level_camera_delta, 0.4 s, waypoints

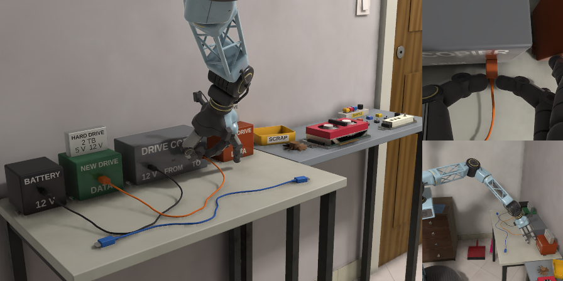R -30 414 1324, -26 86 44, 84 -2 54, 10, tips 0 -19 158, 30 95 176, 0 15 161, -30 94 176. Camera 1242, -1 27 96, 100 2 0

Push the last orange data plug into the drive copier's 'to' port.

R499500503500500500490t500518488i500500500m500471479r500500500
